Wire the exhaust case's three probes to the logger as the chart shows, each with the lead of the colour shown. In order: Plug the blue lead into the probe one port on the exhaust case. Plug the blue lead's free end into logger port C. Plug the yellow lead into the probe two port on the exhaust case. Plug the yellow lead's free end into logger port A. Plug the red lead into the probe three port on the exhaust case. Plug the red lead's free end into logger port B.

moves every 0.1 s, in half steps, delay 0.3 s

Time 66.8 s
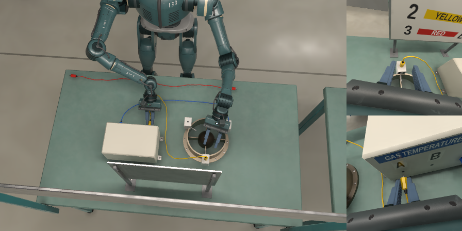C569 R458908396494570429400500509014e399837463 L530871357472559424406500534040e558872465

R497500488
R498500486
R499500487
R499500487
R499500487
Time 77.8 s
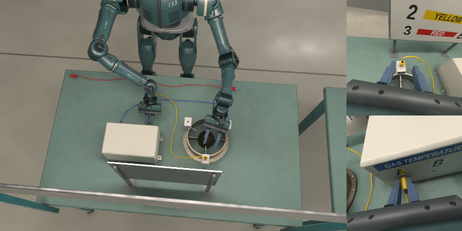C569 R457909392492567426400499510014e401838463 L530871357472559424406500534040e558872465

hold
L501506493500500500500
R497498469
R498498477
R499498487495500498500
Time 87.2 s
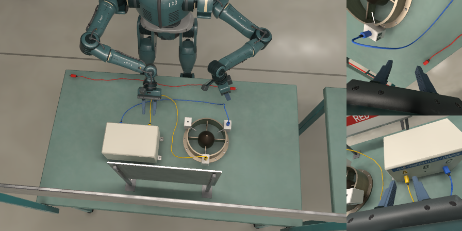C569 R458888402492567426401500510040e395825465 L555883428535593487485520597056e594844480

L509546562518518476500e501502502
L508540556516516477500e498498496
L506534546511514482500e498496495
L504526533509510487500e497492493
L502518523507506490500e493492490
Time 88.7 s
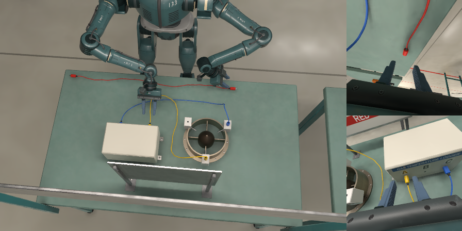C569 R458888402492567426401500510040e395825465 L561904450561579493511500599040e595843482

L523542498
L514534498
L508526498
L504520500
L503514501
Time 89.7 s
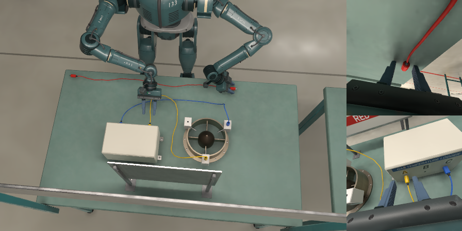C569 R458888402492567426401500510040e395825465 L569919449561579494510500599040e596847485

hold
hold
hold
hold
hold
L500494500
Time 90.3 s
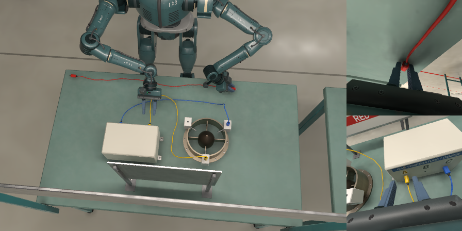C569 R458888402492567426401500510040e395825465 L569919449561579493510500599015e596847485

L500484500
L500466500
L500448500
L500436500e510472507
L500432500
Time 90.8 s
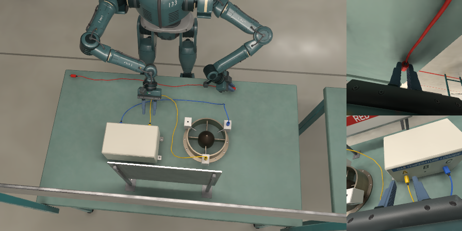C569 R458888402492567426401500510040e395825465 L569915448561579493510500599014e597846486

L500442500
L500460500
L500476500
L500490500
hold
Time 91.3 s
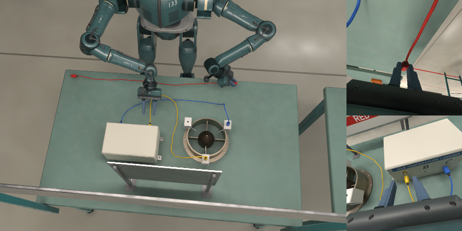C569 R458888402492567426401500510040e395825465 L568901449561579493510500599014e599841487

hold
L496498495500500504500
L489498490500498509500
L481496482498496514500
L473494475496494520500
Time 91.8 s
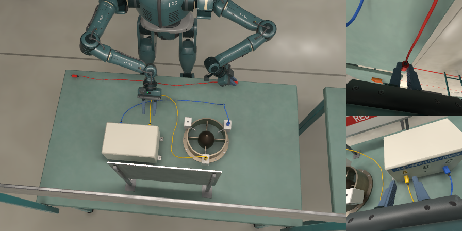C569 R458888402492567426401500510040e395825465 L568899448560579493510500599014e599840487

L463492468495494527500
L457490463494492531500
L450488459493490534500
L450488457492490536500
L449488455493490538500
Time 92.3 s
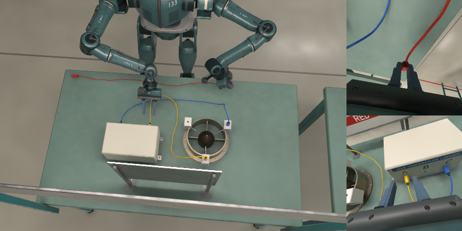C569 R458888402492567426401500510040e395825465 L561897442546588494505504600014e599839486

L449486455493490538500
L449486455492492536500
L447486456492492536500e493496490
L447484456494490536500
L449482455492490536500
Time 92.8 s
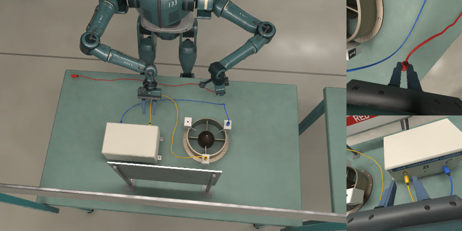C569 R458888402492567426401500510040e395825465 L548893431515598491493510599014e597839484

L451484454492490536500
L449484455492490536500
L449482455493490538500
L449480455493490538500
L451480454494490536500
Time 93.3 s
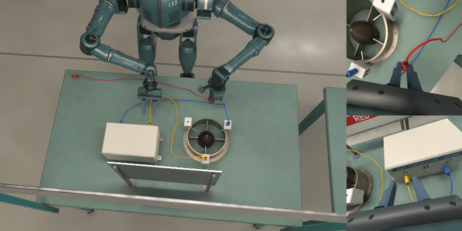C569 R458888402492567426401500510040e395825465 L534889419483598486481511598014e595839481

L451480454494490536500
L451480454492490536500
L451480454492490536500
L453478455492490535500
L455480459493492534500
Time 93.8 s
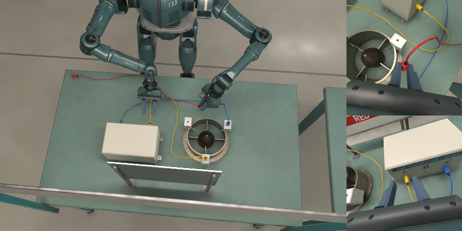C569 R458888402492567426401500510040e395825465 L519883406451584477468507595014e592843478

L462482465495492528500
L469486470496494524500
L479490479497496517500
L485494487499498512500
L492496493498498505500
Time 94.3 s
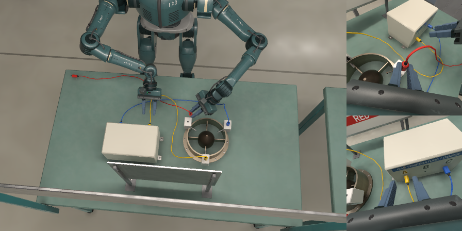C569 R458888402492567426401500510040e395825465 L508878396431566469460501592014e588848475

hold
hold
hold
hold
hold
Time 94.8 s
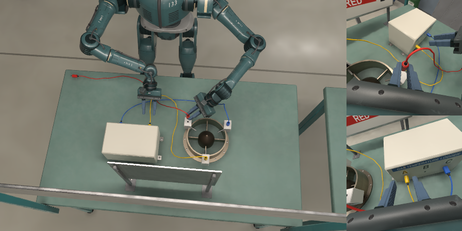C569 R458888402492567426401500510040e395825465 L506877394428562467459500591014e587850474

L500506500
L500514500
L500526500
L499532498
L499532498501500502500
L499526498
L500516500
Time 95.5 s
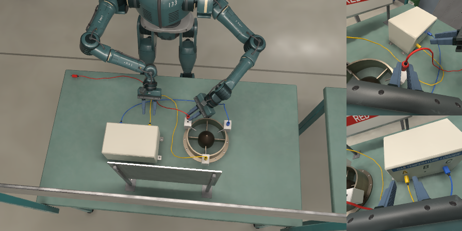C569 R458888402492567426401500510040e395825465 L506880394429562467459500591014e587851474

L500510500
hold
hold
hold
L501508502
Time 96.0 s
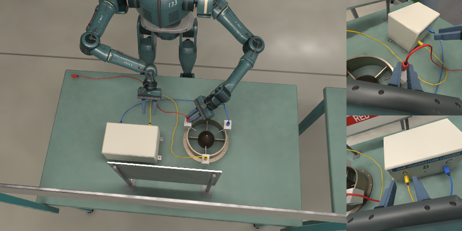C569 R458888402492567426401500510040e395825465 L506886393428561468459500591014e586853474

L501516502
L501518502
L500512500
L500512500
L500512500
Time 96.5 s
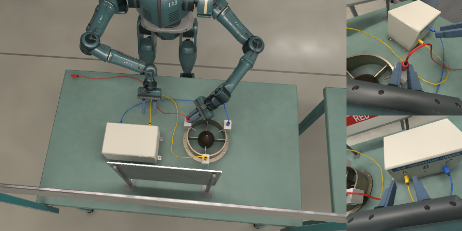C569 R458888402492567426401500510040e395825465 L506888394428561468459500591014e586854475

L500516500500500500500
L501520502
L500524500
L500526500
L500528500
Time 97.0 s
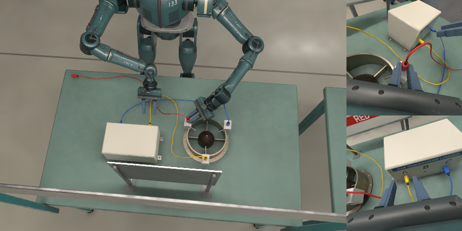C569 R458888403492567426401500510040e395825465 L506890394427560467459500591014e586855475

L500530500
L500530500
hold
hold
L499532498
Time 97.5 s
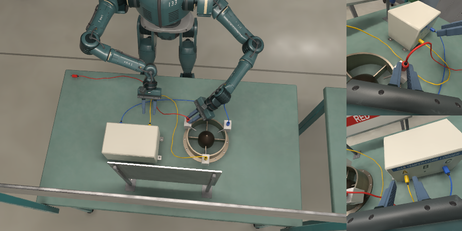C569 R458888403492567426401500510040e395825465 L506891394427559466459500591014e586856476

L499534498
hold
L499530498
hold
hold
L499518498
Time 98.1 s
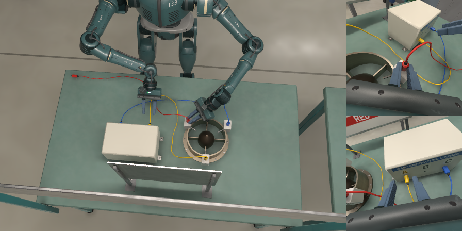C569 R458888403492567426401500510040e395825465 L506892394427559467459500591014e586856476

L500510496
L500502496
L500498496
L500496496499498498500
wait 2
R500500500500500500516 L500496496497500499526
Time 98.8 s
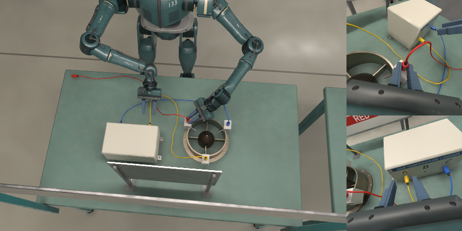C569 R458888402492567426401500510040e395825465 L506892394428561468459499591014e586856475

hold
hold
hold
hold
hold
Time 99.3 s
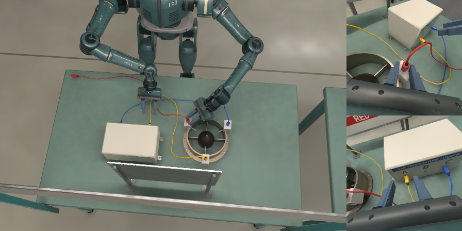C569 R458888402492567426401500510054e395825465 L506891393428562467459500591033e585855475

R498502501 L501500502
R491502504500504500500 L503496503
R481502511500508500500 L509492505
R468504521502514499500 L517486508
R456506529501518497500 L522480510
R441508538503526497500e470496512 L527472512
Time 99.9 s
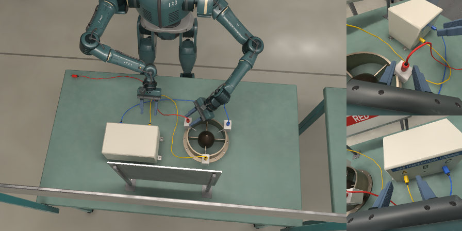C569 R457888403491567426401500511056e395825465 L506891393428562467459500591040e586855475

R429510546503530497500 L530464513
R421508549503534497500 L526456513
R417510554503536497500 L520450511
R417510554504536498500 L514452507
R416512556504536498500 L509458505
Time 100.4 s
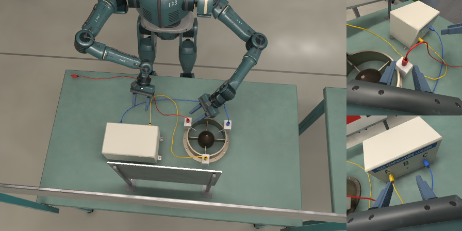C569 R442890413477568431406502533056e385825469 L513883396428562467458501591040e591851479

R416512556505536496500 L505468502
R418512555505536496500e459502530 L500476500
R419512555503538497500 L497488499e501490497
R419510555504538498500
R418508555504536498500
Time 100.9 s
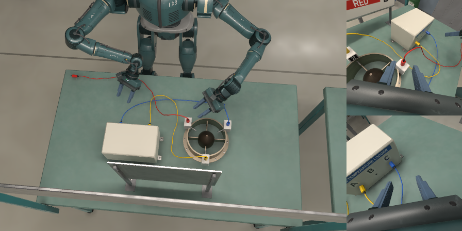C569 R420892428459572444422504562056e373827476 L516872398428562467459501591040e593847480

R418510557503536497500
R418510557503536497500 L500500500
R420510556503536497500
R420510556504536498500
R421510558505536496500
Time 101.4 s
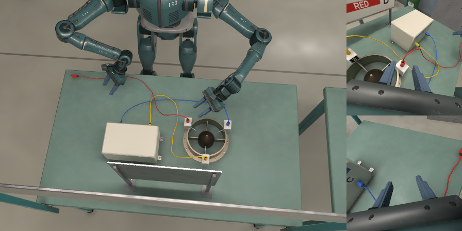C569 R401894441446574460444504583056e363828485 L515871398428562467459500591040e593846480

R421510558505536496500
R421510558503536497500
R425510557504534498500
R427508553504532498500
R439506545502528499500
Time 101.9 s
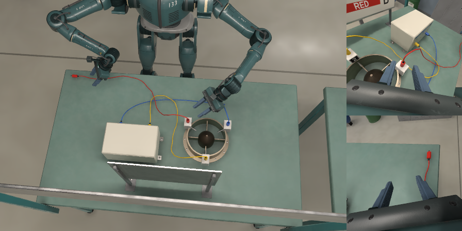C569 R378897458439577484477502597056e349831505 L515871398428561467459500591040e593846480

R451506538501524497500
R466504527502516499500
R476504515502510499500
R488502508
R496500502500502500500
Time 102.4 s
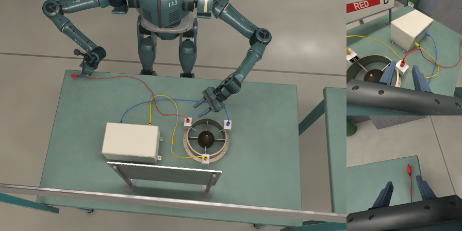C569 R362899470438579500502501600056e344832518 L515871398428561467459500591040e593846480

hold
hold
R494508501500500500484e499496498
R487520501
R478534501
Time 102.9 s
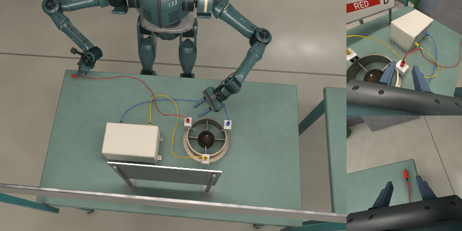C569 R359900472439579504506500600056e343832521 L515871398428562467459500591040e593846480

R470546503
R466552502500498500500
R468552502
R476544500
R485534500
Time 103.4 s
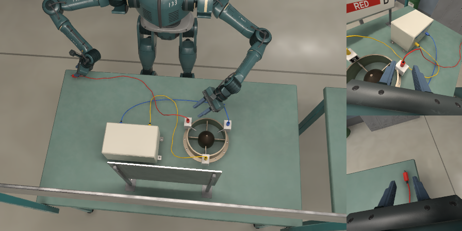C569 R355906472439579504507500600040e343833522 L516871398428562467459500591040e593846480

R491526500
R496520500
R498514501
R500508500
hold
